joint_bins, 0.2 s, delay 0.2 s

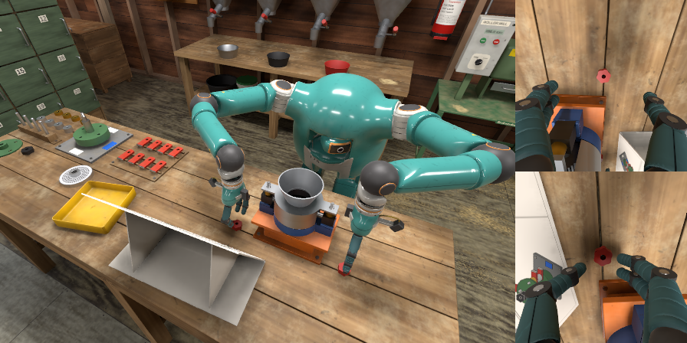R joints 115 61 -78 89 98 -90 -126, 566 -176 63, -1 -1 -100, -100 0 1, 43, tips 0 -30 145, 12 30 146, -12 30 146. L joints 122 64 -78 90 -77 94 54, 556 174 123, 0 0 -100, 100 -1 0, 124, tips 0 72 146, 12 -69 147, -12 -70 147. Torso joints 371. Base. Camera 1025 134 726, -68 -34 -66, -44 90 -1

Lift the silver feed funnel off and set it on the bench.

134 132 133 132 134 119 131 89 128 128 128 128 128 128 128 128 128 142 130 135 131 140 144 137 255 128 127 128 128 128 128 128 128 128 128 128 128 128
